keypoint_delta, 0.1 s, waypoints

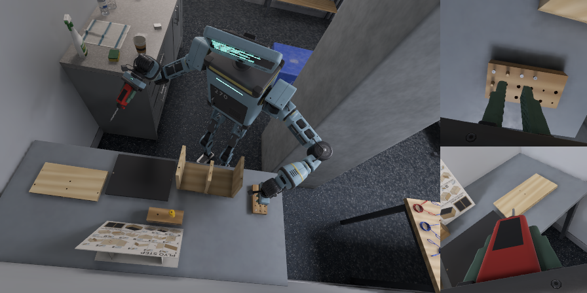R -363 899 744, -48 58 -66, -81 0 58, 42. L 399 1148 316, 1 100 0, 12 0 99, 20. Base. Camera 2058, 13 87 48, 99 -15 0

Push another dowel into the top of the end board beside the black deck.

R500500500492500506508499494 L519554491500499501500500501 B500500500
